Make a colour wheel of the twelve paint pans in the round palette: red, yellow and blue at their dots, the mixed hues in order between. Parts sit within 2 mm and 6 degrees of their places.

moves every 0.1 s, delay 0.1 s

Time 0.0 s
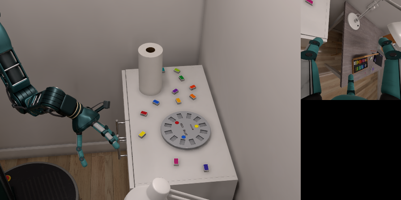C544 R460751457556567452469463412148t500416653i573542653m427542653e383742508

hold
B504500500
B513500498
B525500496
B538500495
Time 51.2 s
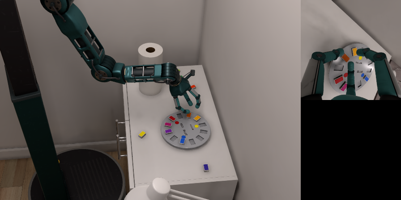C544 R543793554550585483512474404037t500471652i522513653m478513653e451745557

R504498546501482503500t500505498i492496497m508496497
R504505549501482503500t500502500i501500500m499500500
R504509550500482503500m498501501
R504509549500482502500
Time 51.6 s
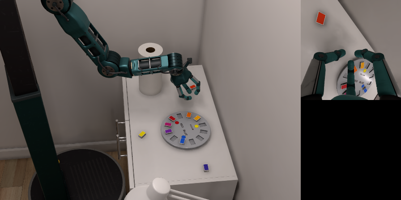C544 R544792573549587497538476411026t500476652i517510651m482510651e457742561

R503508547500483502500
R503508542500484502500
R503507533500487501500
R503506523500491501500
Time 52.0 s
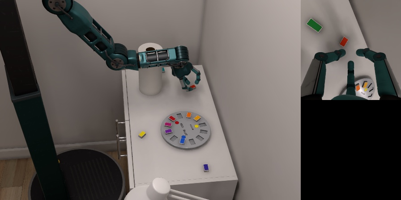C544 R546796595545589509562477425032t500476652i521512652m479512652e466736569

R502503512
R500501503501498500500
R499500500
R500500499500500500500
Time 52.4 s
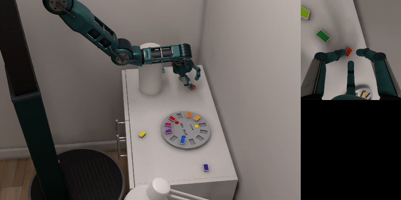C544 R546798600544589512566477429032t500476652i521512652m479512652e468735570

R500500500
hold
R501502500
R505510501
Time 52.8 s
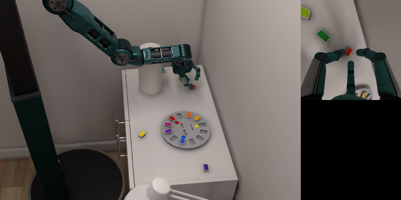C544 R546798600544589512566477429032t500476652i521512652m479512652e468734570

R509518502500499500500
R510519503
R508514502
R504508501
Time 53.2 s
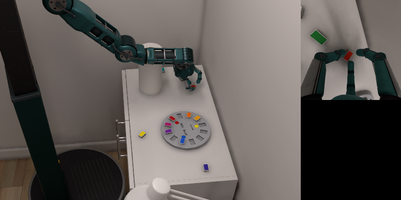C544 R550805601544589512567477429032t500476652i521512652m479512652e475728571

hold
hold
Rt500502500i498499500m502499500
Rt500504500i496498500m504497500
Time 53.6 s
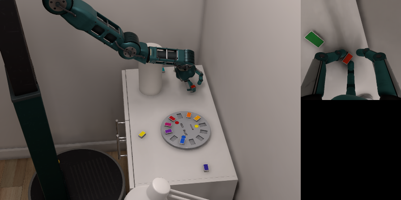C544 R550805601544589513567477429032t500477652i521512652m479512652e476727572

Ri496497500
Rt500504501i496497500m504498500
Rt500501499i497498498m503498498
Rt500504498i494497497m507496496
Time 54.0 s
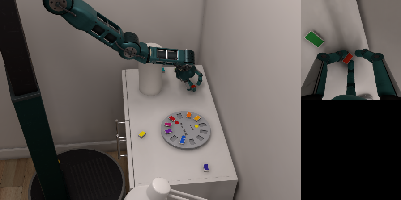C544 R550806601544589512567477429023t500481653i517510652m482510653e476728572

Rt500504497i495497497m507496496
Rt500503499i498499500m504498499
Ri501500501m502499500
hold
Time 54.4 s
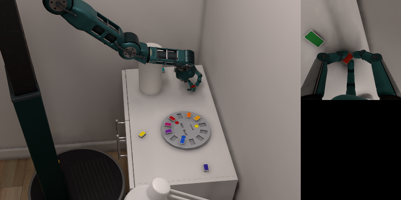C544 R550806601544589512567477429018t500481652i512507650m484509652e476728572

hold
R500491500m504497498
R500483499500501500500
R498484496502505500500
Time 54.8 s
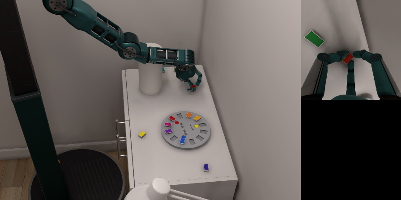C544 R550803601544589512567477429019t500481652i514508651m483510652e474729571

R496488491504511500500
R495490485505515500500
R494491480505517500500
R492492478505517500500
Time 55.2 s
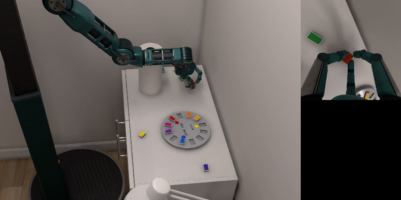C544 R549798596545589510554482418019t500481652i514508651m483510652e466736568

R492492476504517500500
R491493475504518500500
R491493474504518501500
R491494474503518501500
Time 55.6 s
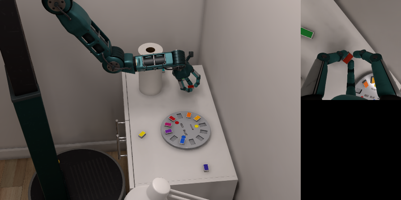C544 R546795587547588504534487407019t500481652i514508651m483510652e459741564

R491495474503518501500
R491496475503518502500
R492496476502518502500
R492497477501518502500
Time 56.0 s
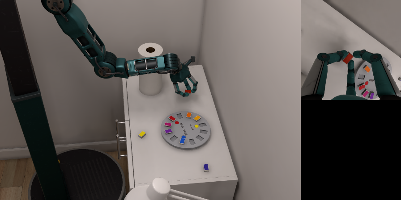C544 R541793574544590496505493400019t500481652i514508651m483510652e450746561

R492498478501518503500
R493498479501518503500
R493499480500518503500
R493500481500518503500
